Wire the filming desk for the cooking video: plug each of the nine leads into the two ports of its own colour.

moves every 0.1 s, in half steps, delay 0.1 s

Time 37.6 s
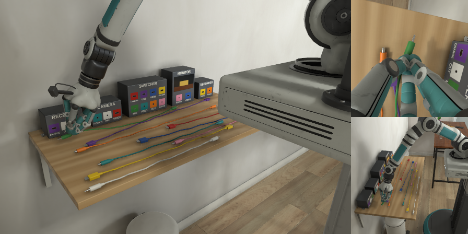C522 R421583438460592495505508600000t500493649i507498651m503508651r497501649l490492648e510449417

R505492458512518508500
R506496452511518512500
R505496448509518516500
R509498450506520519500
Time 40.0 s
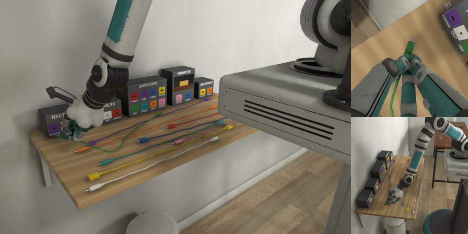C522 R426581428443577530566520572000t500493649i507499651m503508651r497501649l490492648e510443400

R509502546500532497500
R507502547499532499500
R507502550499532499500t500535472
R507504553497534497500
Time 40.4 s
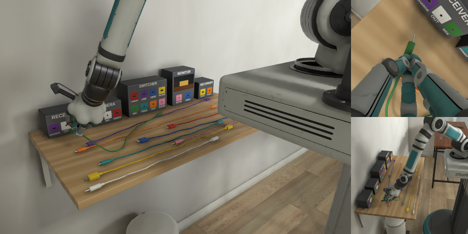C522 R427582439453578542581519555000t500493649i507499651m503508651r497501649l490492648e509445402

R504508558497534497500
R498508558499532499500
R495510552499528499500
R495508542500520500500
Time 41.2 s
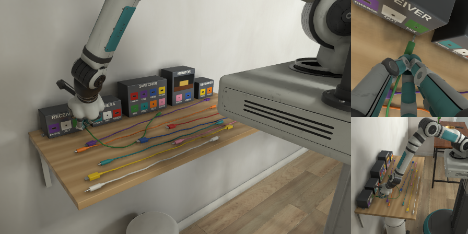C522 R425586457470580552595519526000t500493649i507499651m503508651r497501649l490492648e504454408

hold
hold
hold
R503498500
R501498501503500500500
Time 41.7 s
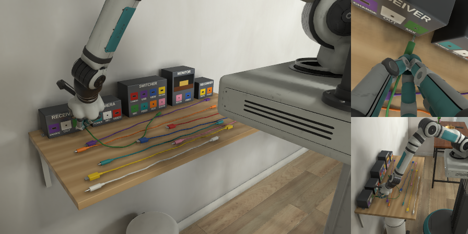C522 R425586457470580552595519527000t500493649i507499651m503508651r497501649l490492648e504455409

R500500503503498500500
R500500503501496501500
R500500503501496501500
R500500503
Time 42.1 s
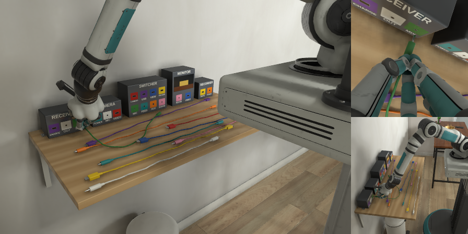C522 R424586458469579553594519528000t500493649i507499651m503508651r497501649l490492648e504455409

R498498504
R498496507
R498496507
R500498506
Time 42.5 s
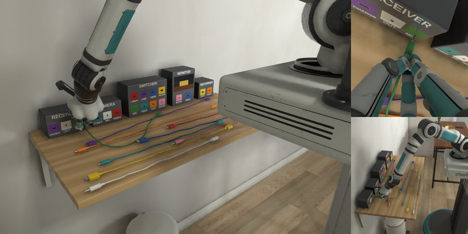C522 R423587459468579553594519529000t500493649i507499651m503508651r497501649l490492648e504456409

R497498505
R495498507
R495496510
R495496512t500538468i448516448m469454447r531460450l542520455
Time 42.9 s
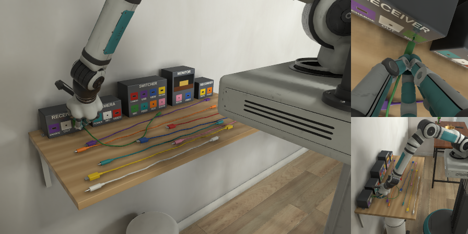C522 R422587460468579552594519529000t500493649i507499651m503508651r496501649l489492648e503457410

R495498512501500501500t500541463i445517440m467451438r533458442l544521448
R492496512t500543458i443518431m466449430r535456433l546522441
R491496514
R489494518
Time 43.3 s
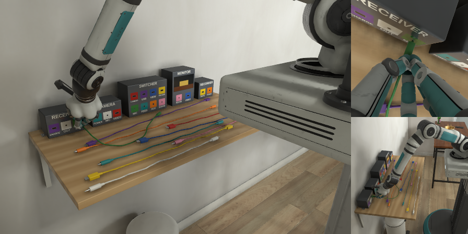C522 R421587461468579552594519529000t500493649i507499650m503508651r496502649l489493648e503458411

R488494519t500542459l546521441
R489494518
R489494518
hold
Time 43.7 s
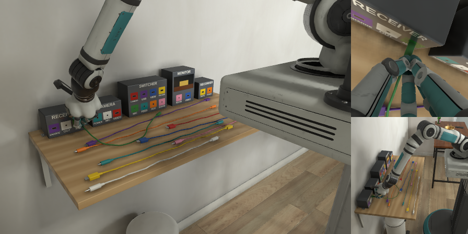C522 R420587462468579552594518529000t500494648i507500650m502508651r496502649l489493648e503459411

hold
hold
R495496510
R501496501t500541460i444516435m467450434r535456434l546520442
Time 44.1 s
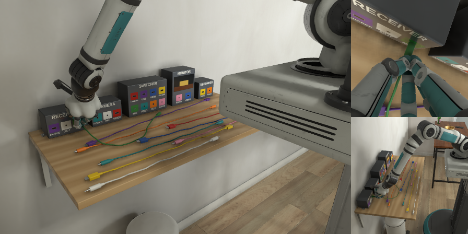C522 R420587462468580552594518529000t500494648i507500650m502508651r496502649l489493648e503459411

R501496501t500531473i454513455m473458454r528465456l538517460
R501496501t500504493i478505481m488478480r513485482l514508486
Rt500487499i509495496m507505496r494512497l493501498
Rt500485499i517494498m512513498r489520499l490500498
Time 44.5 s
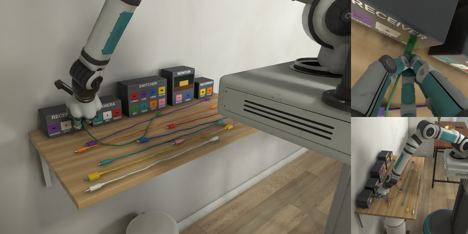C522 R421587462468579552594518529000t500491647i507498650m503508650r495502648l489491647e503458411

Rt500488500i513495498m509509497r490520497l489501500
Rm506506499r494512501l492501501
Rr498503500l497501501
Rr500499501
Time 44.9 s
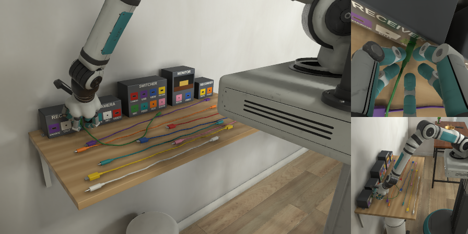C522 R420587462468579553594519529029t500478646i520493647m512517647r486520646l478493646e503458411

R506496498l501500500
R507494496
R509490492l501500500
R510486491t500501500i498501500m499498500
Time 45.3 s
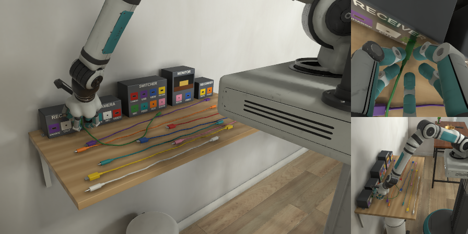C522 R421586462468578553594519529028t500478646i521493647m513518647r487518646l478493647e503458411

R514478485t500504500i494502500m497496500r502496500l504502500
R514472482500498500500m497496500l505502500
R510472475499496499500t500504500i494502499m496495499r503496500
R502476469497494497500t500504500r503496500l505501500
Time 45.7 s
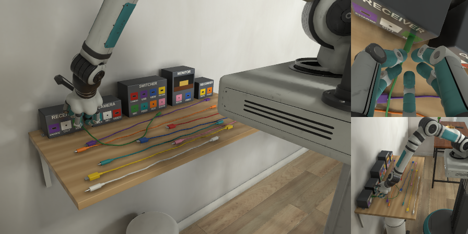C522 R423582458467579553593519530021t500482646i516495647m511514647r488516646l482494647e505453409

R491488465496490498500t500504500m498498500r503496500l504501500
R481498463496488498500t500509495i486505492m492489492r508489492l514504492
R478508466496486498500t500501500i499500500m500499500r501499500l501501500
R480512472496488498500t500504498i493502496m496494496r505494496l507502496
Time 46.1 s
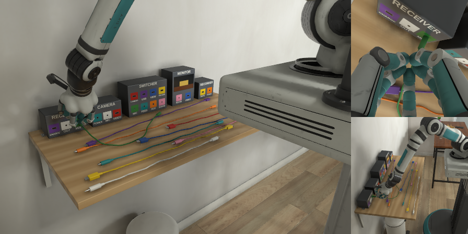C522 R420580451465580548591518537007t500488644i510497644m506509644r493509644l490496644e506451406

R488508484497492497500t500500501i500501500m500499500r501499500l501501500
R495502491t500499501i503499501m502502501r499502501l498499501
Ri503499502m502503502l497499502
R503500497r499502502
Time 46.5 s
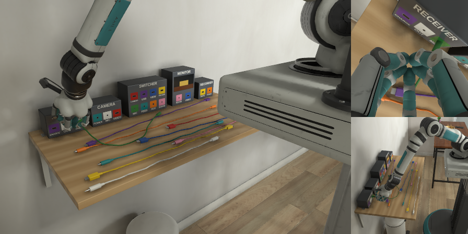C522 R417582447464582545590517541010t500486646i512496645m507510645r492511645l488496646e504453405

Ri501500501
R503498500
R503498500
R503508500
R504518499
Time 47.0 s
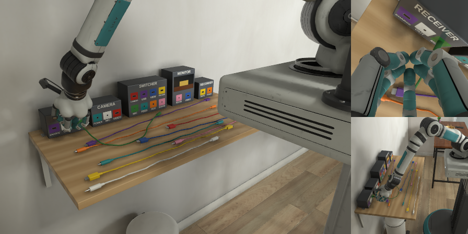C522 R417582447464582545590517541013t500486646i514496647m508512646r491512647l487495647e504453405

R504530499
R503536500
R503538500
R505532503
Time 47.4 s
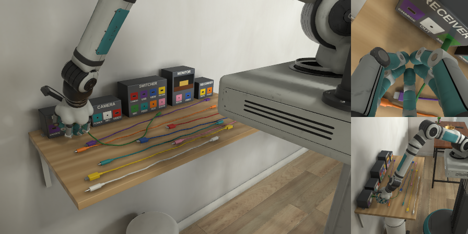C522 R417589447464582545590517541013t500486646i514496647m508512646r492512647l487495647e502457405

R517518507
R530504513
R541498519
R550498523
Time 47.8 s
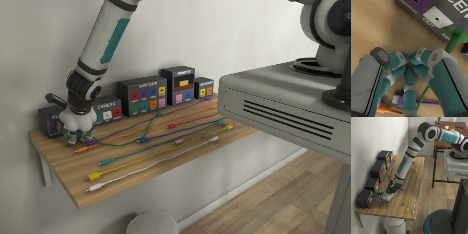C522 R420593449464582545590517541013t500486646i514496647m508512646r492512647l487495647e501459407

R552498526
R552498526
R552498526
R551498524
